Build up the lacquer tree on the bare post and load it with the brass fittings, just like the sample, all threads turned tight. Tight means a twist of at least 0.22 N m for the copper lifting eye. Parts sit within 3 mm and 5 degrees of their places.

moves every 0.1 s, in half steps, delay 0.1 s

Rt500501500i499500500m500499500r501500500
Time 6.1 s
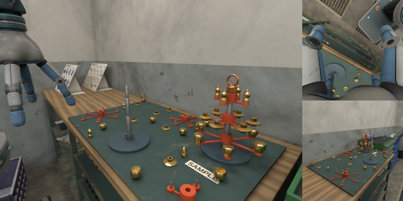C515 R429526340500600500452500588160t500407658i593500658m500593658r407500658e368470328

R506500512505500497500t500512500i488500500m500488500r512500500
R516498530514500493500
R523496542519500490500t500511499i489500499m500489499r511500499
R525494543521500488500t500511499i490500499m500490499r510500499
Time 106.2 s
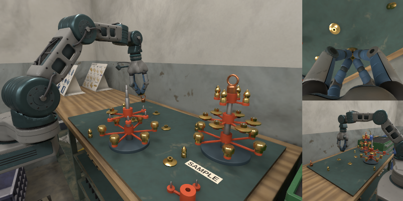C515 R488541461511599506568488572011t500485657i515500657m500515657r485500657e438476400

R536454406e497482444
R533456403e494488445
R527464400
R523472399498500501500
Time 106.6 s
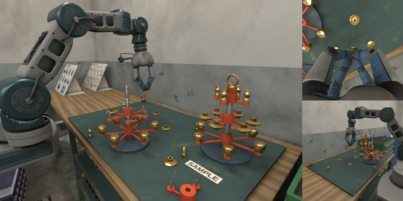C515 R495532443511599506568489572011t500485657i515500657m500515657r485500657e437473391

R518482393497502503500
R513490390497502505500
R507500391497502505500
R502510392497504505500
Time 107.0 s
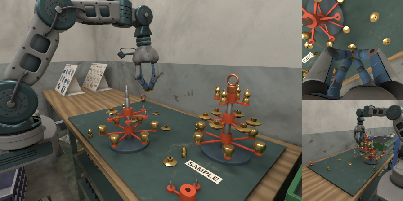C515 R498529420508600504569492572011t500485657i515500657m500515657r485500657e434470378

R498518395496504507500
R494522400496504507500
R493522414497502505500
R493518431497502505500
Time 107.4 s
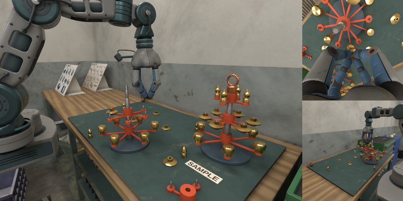C515 R497534396503600501571497570011t500485657i515500657m500515657r486500657e429468366

R495512450e496508483
R497510467
R498504483500500502500
hold
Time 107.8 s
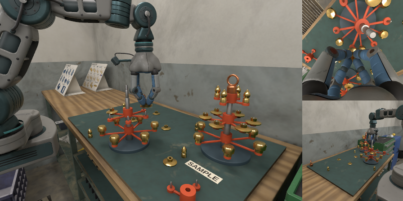C515 R497536387502600500572499570011t500485657i515500657m500515657r486500657e428469363

hold
hold
R498510501
R498520501
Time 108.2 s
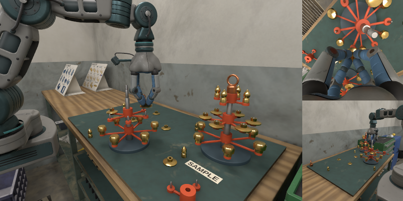C515 R497536387501600500571499570011t500485657i515500657m500515657r486500657e428469362

R498522501
R500520502
R500522502
R500524500i488499494m501488494r512499493
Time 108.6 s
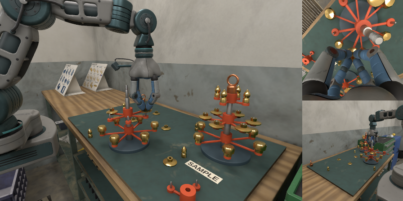C515 R496542388501600500571499570011t500485657i515500657m500515657r486500657e428469363

R500522500i488499494m501489494r512499493
R500520500i488499494m501489494r512499493
R500512500i488499494m501488494r512499494
R500504500i488499494m501489494r511499494
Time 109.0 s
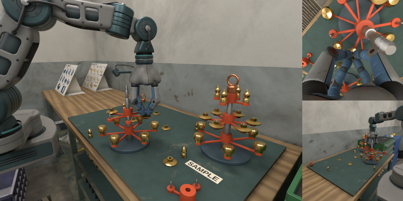C515 R496546388501600500571499570011t500485657i515500657m500515657r486500657e429470363

Ri488499494m501489494r511499494
Ri488499494m501489494r512499494
Ri488499494m501489494r512499494
Ri488499494m501489494r512499494
R500502500t500506497i491499496m501491496r509499496
Rt500502499i497500499m500497499r503500499
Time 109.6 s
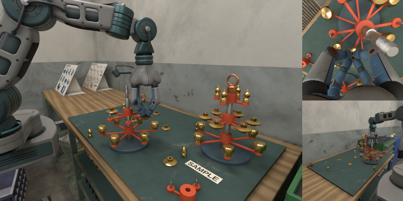C515 R496546388501600500571499570011t500485657i515500657m500515657r485500657e429470363

Rt500499500i501500500m500501500r499500500
Rt500497500i503500500m500503500r497500500
Rt500495500i505500500m500505500r495500500
hold
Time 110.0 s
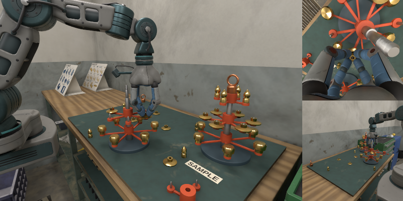C515 R496546388501600500571499570017t500482657i518500657m500518657r482500657e429470363

Ri504500500r498500500
Rt500498500
R500498500t500499500i502500500
R503486497498498500500i502500500
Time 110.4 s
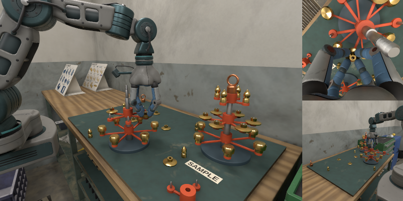C515 R496546388501600500571499570023t500479657i521500657m500520658r480500657e429470363

R507474487498494500500t500504500i497500501m500497500r502500500
R521476464500492500500t500503499i496500499m500495498r504500498
R537490439500492502500t500503500i496500500m500497500r502500500
R548514427500490502500t500502499i497500498m500496498r503500499
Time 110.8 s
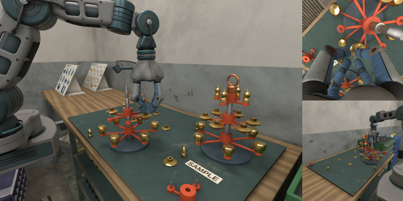C515 R501542380501600500568500573016t500482657i518500657m500517657r483500656e431470361

R551538430500488500500t500504498i494500497m500493497r507500497
R549562437500486498500t500501500i499500500m500499500r501500500e542536479
R545578447500486500500t500502499i495500498m500496498r504500498
R539586458500484500500t500504498i492500497m500493497r506500497
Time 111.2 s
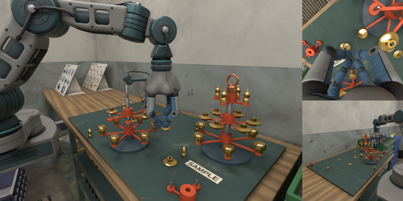C515 R510552368500600500561500579010t500484656i515500656m500513656r486500655e438475358

R532584468499484498500t500498501i504500502m500504502r496500502
R519568482499488498500t500499501i502500501m500501501r499500501
R506548491500492498500t500497503i505500503m500506503r495500503
R502526499t500499501
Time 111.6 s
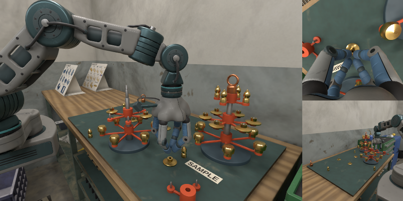C515 R516568362500600500553500585011t500484656i515500656m500514656r486500656e446482356

Rm500503501
R500500502498498500500
hold
R500500502500500500500
